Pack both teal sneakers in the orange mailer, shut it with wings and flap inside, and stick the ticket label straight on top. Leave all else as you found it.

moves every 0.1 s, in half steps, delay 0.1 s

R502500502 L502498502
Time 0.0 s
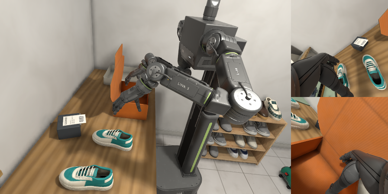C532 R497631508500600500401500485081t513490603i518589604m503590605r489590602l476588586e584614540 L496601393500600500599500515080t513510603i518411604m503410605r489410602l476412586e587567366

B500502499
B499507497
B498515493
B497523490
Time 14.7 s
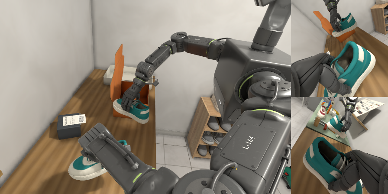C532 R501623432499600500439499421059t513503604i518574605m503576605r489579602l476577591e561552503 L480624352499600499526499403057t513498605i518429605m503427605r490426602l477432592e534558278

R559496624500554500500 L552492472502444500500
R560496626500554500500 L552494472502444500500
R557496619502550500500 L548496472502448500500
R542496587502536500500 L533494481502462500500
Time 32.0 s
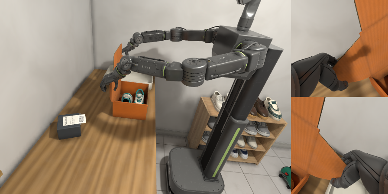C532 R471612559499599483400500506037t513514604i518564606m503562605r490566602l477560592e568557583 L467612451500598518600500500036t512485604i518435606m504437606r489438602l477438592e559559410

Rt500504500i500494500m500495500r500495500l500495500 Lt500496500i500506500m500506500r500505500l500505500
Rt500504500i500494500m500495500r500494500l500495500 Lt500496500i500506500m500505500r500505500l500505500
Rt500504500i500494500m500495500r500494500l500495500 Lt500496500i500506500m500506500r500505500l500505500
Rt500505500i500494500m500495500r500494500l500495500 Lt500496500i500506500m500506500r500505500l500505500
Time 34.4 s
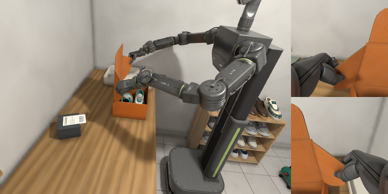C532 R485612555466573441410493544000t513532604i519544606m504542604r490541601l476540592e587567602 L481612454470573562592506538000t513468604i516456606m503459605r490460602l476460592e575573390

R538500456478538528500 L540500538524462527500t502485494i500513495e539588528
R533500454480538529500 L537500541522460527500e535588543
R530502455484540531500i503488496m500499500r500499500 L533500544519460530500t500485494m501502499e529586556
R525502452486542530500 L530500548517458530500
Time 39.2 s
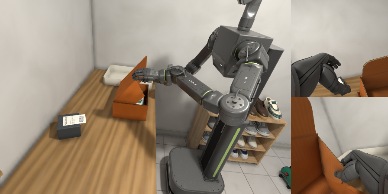C532 R508632536410538479470478593000t513532604i519545606m504542604r490538601l476540592e611613571 L504592456446573542583553516058t513496604i517426605m503425605r490425602l477423591e593579379

L429408590453540497500
Rt503522490i497475487m500498499 L443424606457536496500
L462448621465528497500
L481468630471522498500e414462598
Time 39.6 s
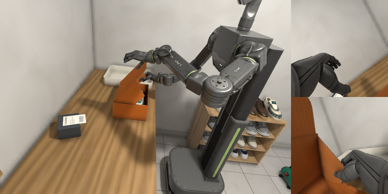C532 R508632536409538481471478593000t513532604i518545606m504542604r490538601l476540592e612614569 L493578469455583532585551485058t513496604i517426605m503425605r490425602l477423591e576567387

L498490636480516499500e428478600
L508502634484514498500
L516510633488510498500
L518512631490510500500
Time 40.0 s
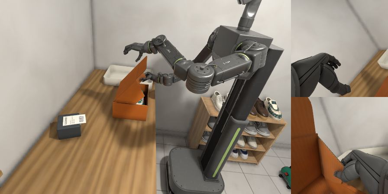C532 R508632536409538481471478593000t513532604i518545606m504542605r490538601l476540592e612614569 L491577489459588526583547471058t513496604i517426605m503425605r490425602l477423591e563562402

L520514630490508500500
L520514630490508500500e468498610
L522514630490508500500e473490613
L523514626490508500500e478482611
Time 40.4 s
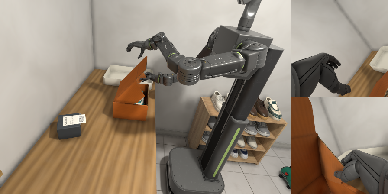C532 R508632536409538481471478593000t513532604i518545606m504542604r490538601l476540592e612614569 L494579510461589523582545464058t513496604i517426605m503425605r490425602l477423591e556563419

L532514602492508501500e487486587
L541516573494506501500
L548518539
R502500498 L553522514
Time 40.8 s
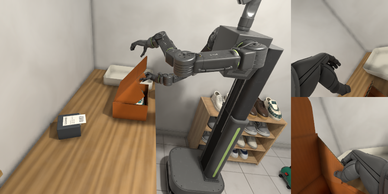C532 R508632536409538481471478593000t513532604i518545606m504542604r490538601l476540592e612614569 L499582526462590520581543459058t513496604i517426605m503425605r490425602l477423591e554561434

Rm499499500 L551530502
L546536497
L538544498
L532550497
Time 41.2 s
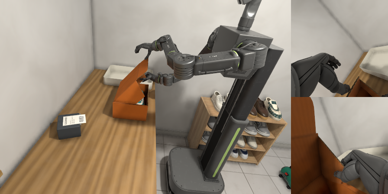C532 R508633536409538481471478593000t512532604i518545606m503542605r490538601l476540592e612614569 L506586527462590520580543459056t512494604i517426605m503425605r490425602l477423591e555564434

L524556498e510532497
L518560497t501506500e510530497
R500494498500500502500 L508562499t502509500e510530500
Rt505523490 L498564498t502510500e510530502
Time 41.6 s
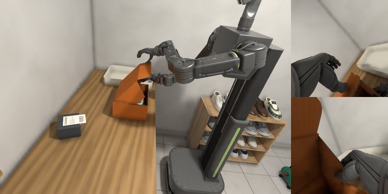C532 R508633536410538481471478593000t511532604i517544606m503542605r490538601l476540592e612614569 L510594527462590520580543459051t512489604i517426605m503425605r490425602l477423591e556569433

L490562498t502511500e511530504
L482560499t502511500e509526507
L473556498t501511499
L467550497t501509499
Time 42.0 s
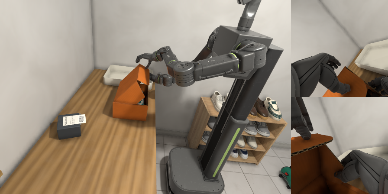C532 R508633536409538481472478593000t512531604i517544606m503542605r490538601l476540592e611614569 L508603528462591520581542459058t513496605i517426605m503425605r490425602l477423591e557573434

L473534498
Lt499501500
Lt498498500
L497504496t498497501
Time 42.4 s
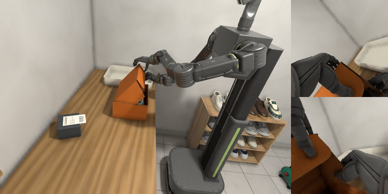C532 R508633536409537481472478593000t512532604i517544606m503542605r490538601l476540592e611614569 L504608528463591520581542459065t515503604i517426605m503425605r490425602l477423591e558575435

Lt498496501
Lt498495501
Lt497494500
Lt497493500
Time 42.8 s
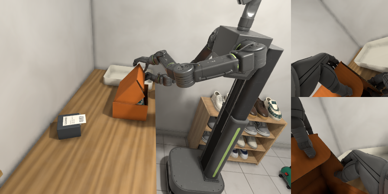C532 R508632536409537481472478593000t512532604i518544606m503542605r490538601l476540592e611614569 L504609528463591520581542459063t514501604i517426605m503425605r490425602l477423591e558575435

Rt504520492i498479490 Lt497493500
R506498499500496500500t501508498i499491497 Lt498493500
R506500499500490500500t500499500i499500500m500501500 Lt498493500
R506500499500486500500i500501500r500501500l500501500
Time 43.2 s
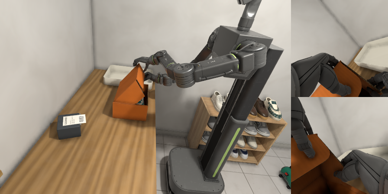C532 R508632536409537481471478593000t513532605i518545606m503542605r490538601l476540592e611614569 L504609528463591520581542459060t513498604i517426605m503425605r490425602l477423591e558575435

R504500499500484500500t500498500i500501500m500502500r500503500l500503500 Lt498493500
R504500499502484500500t499498500i500501500m500503500r500504500l500504500
R502500500502484500500t499495500i500505499m500505500r500506500l500506500 Lt499494501
R502500500500484500500t499490499i500513498m500512500r500514501l499514500 Lt499494501
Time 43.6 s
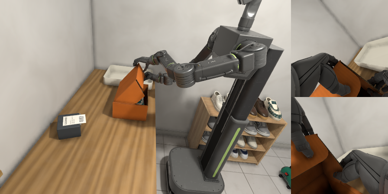C532 R508632535411537473463477590004t513529605i517547607m503545605r490541601l477543592e612613573 L504609528462591520581542459059t512497604i517425605m503425605r490425602l477423591e558575435

R502500500500484500500t500490500i500517497m500513500l500516500
R506500501500484500500t500495500i500511498r500510501 Lt500495500
R512498500500484500500i500502500r500507501l501507500 Lt500495500i501501500
R534498499500488500500
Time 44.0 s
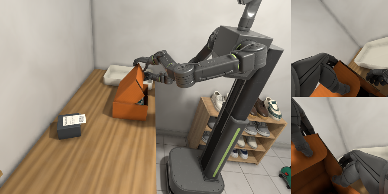C532 R509632535414537466455477587027t512520604i517562604m503558605r490555602l477559592e613612577 L504609527462591520581542459058t512495605i517425605m503425605r490425602l477423591e558575435

R559498499i500497501
R574494511499496496500
R575488529497496490500e549472557 L500502498t500496500i500502501
R563480557495496483500e540452579 L511514494503498510500
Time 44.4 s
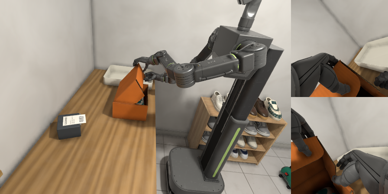C532 R517632536416538462452478585026t512520604i517559605m503558605r490558602l477560592e619610581 L504609527462591520581543459057t512495605i518425605m503425605r490425602l477423591e558575435

R548472578494496477500e530432592 L525532490509494519500t500496500
R536468592494496473500e523414600 L536548486512494526500
R533466596493494471500e517398601 L543558487514496528500t500498500
R531464596493494469500 L543562489517498530500t500499500i500503500
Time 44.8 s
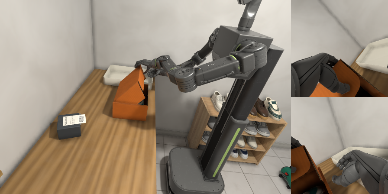C532 R525628549422547459448487584025t512520604i517558605m503558605r490558602l477560592e625601595 L507613527454586522577551463055t513493605i518425606m503425605r490425602l477423591e561580434

R529464597492494471500 L539564490517500530500
R523472571494496477500 L537568492515500532500t499500500e548566495
R515482542 L533570493515500532500t499501500i499502499
L529572492515500532500
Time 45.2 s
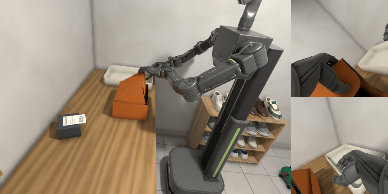C532 R530624562431556454444499583025t512520604i517558605m503558605r490558602l477560592e627583609 L513623526440575529568566468055t514494605i518426606m503425605r490425602l477423591e568591432

L523570492514500528500t498501500
L519552493505500509500t498501500
R500498498500500500500 L515530494492500485500
L509508495482500462500t497501500e481478493
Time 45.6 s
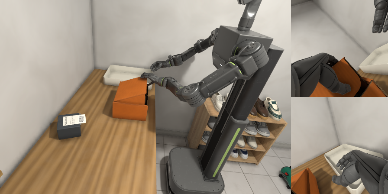C532 R530623564432558454444500583025t512520604i517558605m503558605r490558602l477560592e628580611 L516632525432566533560575472057t514495605i517426605m503425605r490425602l477423591e575599433

L505496495474502449500i500501501e463458494
L505490495471502442500
L508488497471502440500
L508500499471502442500t500499500i500504501
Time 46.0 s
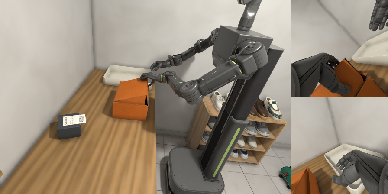C532 R530623564432558454444500583025t512520604i517558605m503558605r490558602l477560592e627580611 L517632524452585523577553464060t511496605i518423605m503424605r490425602l477423591e571595432

L510514500473502445500t501500500
L508528501476502451500i500504500e472462531
L508534501479502455500t501500500i500504500
L506536499485500468500
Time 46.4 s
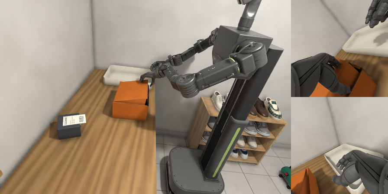C532 R530623564432558454444500583025t512520604i517558605m503558605r490558602l477560592e627580611 L519635524479597510588523458058t512496605i517425606m503425605r490425602l477423591e565588435

L506536499491500479500
L504536497
L504532497
L503500495500500500500
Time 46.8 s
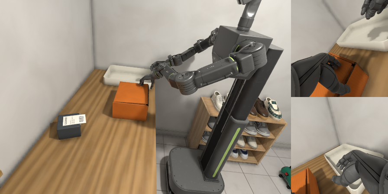C532 R530623564432558454444500583025t512520604i517558605m503558605r490558602l477560592e628580611 L520641524491599505590510457058t512496605i517427606m503425605r490425602l477423591e564586439

L501460496m501501501
L498430474503498504500i500499500
L492420449503496508500i500498500m500501500e483468442
L487434415504494512500e491472412
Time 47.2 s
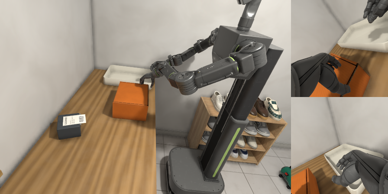C532 R530624564432558454444500583025t512520604i517558605m503558605r490558602l477560592e628580611 L520636522490599505590511458057t512496605i517428606m504425606r490425602l477423591e564586438

L481450390506492515500i500498500
L479464374507492517500
L478470368507492517500
L478472368507490517500e533484384
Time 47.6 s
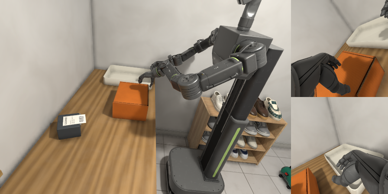C532 R530623564432558454444500583025t512520604i517558605m503558605r490558602l477560592e628580611 L516628506482598508590520462057t512496605i518425606m503426605r490425602l477423591e564582422

L478472368507490519500e539480387
L478472368507490519500e544476390
L477472366507490519500
L477474366507490517500
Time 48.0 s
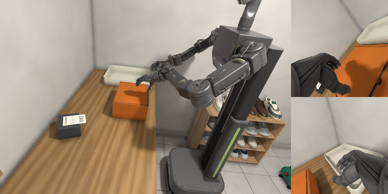C532 R530623564432558454444500583025t512520604i517558605m503558605r490558602l477560592e628580611 L512623485471595510589531467057t512496605i518425606m503426605r490425602l477423591e570580403

L477474366507490517500
L477474366507490519500
L478474370505490519500e563468422
L485480399e548474444
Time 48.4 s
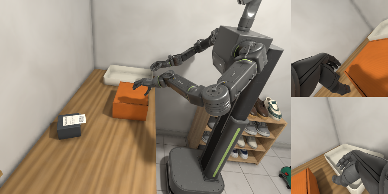C532 R530623564432558454444500583025t512520604i517558605m503558605r490558602l477560592e628580611 L508619464461591512587541474057t512496605i518425606m503426605r490425602l477423591e579576388

L491488441501496508500e527482467
L496494474
hold
hold
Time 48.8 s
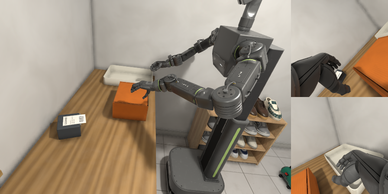C532 R530623563432558454444500583025t512520604i517558605m503558605r490558602l477560592e628580611 L506617454457589512586545476057t512496605i518425606m503426605r490425602l477423591e585573381

hold
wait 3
R502500502 L502500498
hold
hold
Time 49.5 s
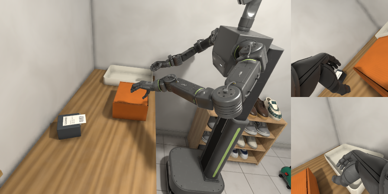C532 R530623564432558454444500583025t512520604i517558605m503558605r490558602l477560592e628580611 L506617454457589512586545476057t512496605i518425606m503426605r490425602l477423591e586573381

hold
hold
B505501501
B515504504
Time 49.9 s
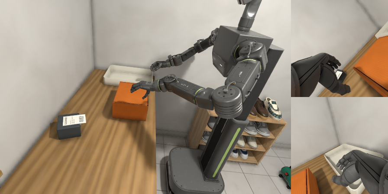C532 R530624564432558454444500583025t512520604i517558605m503558605r490558602l477560592e628580611 L506617454457589512586545476057t512496605i518425606m503426605r490425602l477423591e586573380

L500500498 B527506508
L493504495 B538509512
B546511514
B551512515
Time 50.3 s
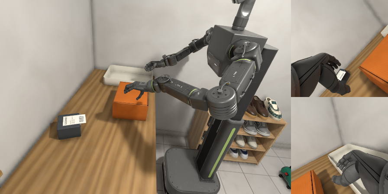C532 R516623558434557452441500581025t512520604i517558605m503558605r490558602l477560592e615580609 L495617447456589511587545478057t512496605i518425606m503426605r490425602l477423591e578573377

B551511515
B548511514
L508496501500500502500 B542510512
B533508510
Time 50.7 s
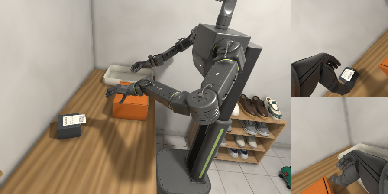C532 R490624548436558449438500578025t512520604i517558605m503558605r490558602l477560592e588580603 L474618436456589509588545482057t512496605i518425606m503426605r490425602l477423591e561573369

B522505507
B510502503
R509496503
hold
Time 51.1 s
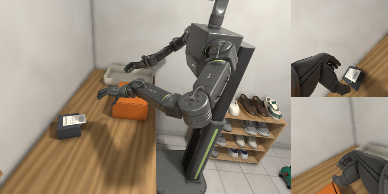C532 R481624543437558448437500577025t512520604i517558605m503558605r490558602l477560592e575579599 L467618431456589509588545484057t512496605i518425606m503426605r490425602l477423591e554573365

hold
hold
hold
hold
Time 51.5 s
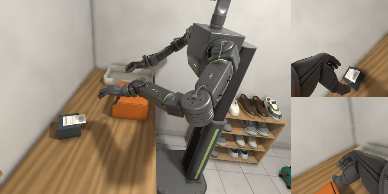C532 R482623544437558448437500577025t512520604i517558605m503558605r490558602l477560592e575580599 L468617432455589508588545484057t512496605i518425606m503426605r490425602l477423591e554573366

hold
hold
hold
hold
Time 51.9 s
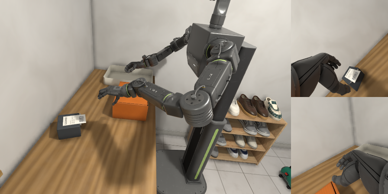C532 R482623543437558448437500577025t512520604i517558605m503558605r490558602l477560592e575579599 L468617432455589509588545484057t512496605i518425606m503426605r490425602l477423591e554573365

hold
Lm500499500
Lt500503500i501496500m500497500r500504500l500501500
Lt500508500i501491500m501493500r500522493l502514502
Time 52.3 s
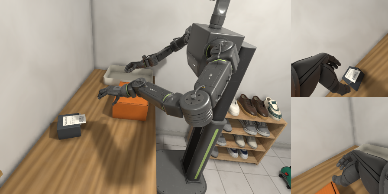C532 R482624543437558448437500577025t512520604i517558605m503558605r490558602l477560592e575580599 L468617431456589509588545484058t512496605i518425606m503425605r490425602l477423591e554573365

Lt500512499i502488499m502488500r501539474l505536493
Lt501512499i502490499m502488500r502535460l506543472
Lr502519465l503527461
Lr501504481l500509468
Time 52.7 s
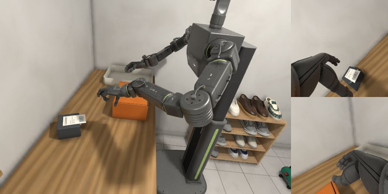C532 R482623543437558448437500577025t512520604i517558605m503558605r490558602l477560592e575580599 L468617431455589509588545484080t512509604i520412605m505413605r491465570l482466575e554573365

Ll499498486
Lm500499500r500500496l501500495
Lt500493501i500502500m500502500r500500496l501499497
L490504503500492500500t500488501i500507500m500508500
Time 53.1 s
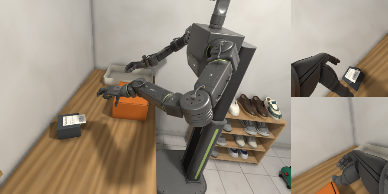C532 R482623543437558448437500577025t512520604i517558605m503558605r490558602l477560592e575580599 L468617432455589509588545484080t513511603i520413605m505411605r492467558l482468552e554573365

L475512510500484500500t499484501i500511500m500512500
L464518514500476500500t499487500m500512500
L458520517500474500500t500487500i500509499m500512500
L458520517500472500500t500486500i500511500m500512500
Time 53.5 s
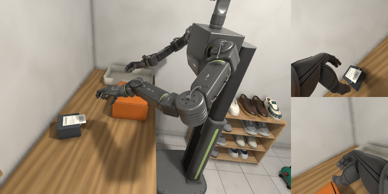C532 R482623543437558448437500577025t512520604i517558605m503558605r490558602l477560592e575580599 L464619433455589505589545491057t512494604i520425605m505424605r492467556l482467550e551575369

L458522517500472500500t500490500i500512500m500512500
L458526515500472500500t500495500i500512500m500512500
L458528515498472502500t500497500i500505500m500505500
L460532514498472502500i500505500m500505500
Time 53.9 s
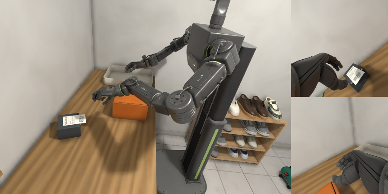C532 R482623544437558448437500577025t512520604i517558605m503558605r490558602l477560592e575580599 L457623435455589498589545505031t513483604i520439605m505438605r492467556l482467550e545581377

L462536516498474500500t500497500e465526564
L464538514500476500500t500496499i500504499m500504499l500500499e467522564
L466540513500476500500t500499500i500501500m500501500l500501500
L468542513500478502500t500495499i500503499m500503499
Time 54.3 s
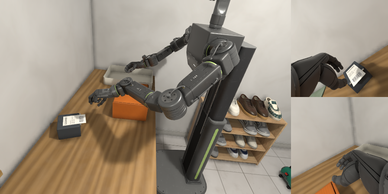C532 R482624544437558448437500577025t512520604i517558605m503558605r490558602l477560592e575580599 L450629437456589491588545517024t513479604i520443605m505442605r492467555l482467550e539585387

L469544511500478500500t500501500i500499500m500499500
L469546511500480500500
L471544510500480500500t500502501i500498501
L481534507
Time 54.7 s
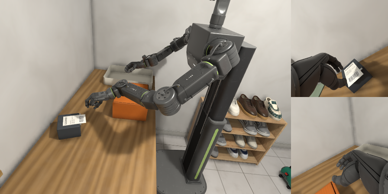C532 R482623544437558448437500577025t512520604i517558605m503558605r490558602l477560592e575579599 L444637439457589486585545528024t513479604i520442605m505442605r492467555l482468550e536589397

L490518503
hold
hold
hold
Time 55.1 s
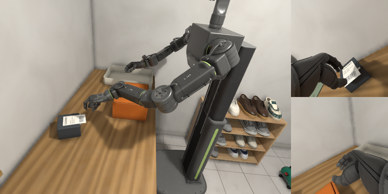C532 R482624544437558448437500577025t512520604i517558605m503558605r490558602l477560592e575579599 L442640440458589484584545531025t512480605i520442606m505441605r492467555l482468550e534591403

hold
L493522495
L483544493
L476562489500498502500
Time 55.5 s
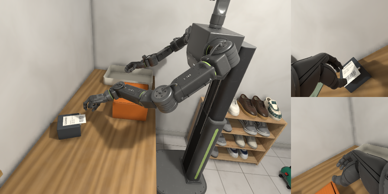C532 R482624544437558448437500577025t512520604i517558605m503558605r490558602l477560592e575579599 L442641440458589484584545531025t512480605i520442606m505441605r492467555l482468550e534591404

L474564488
L472556486
L470542486
L470528486
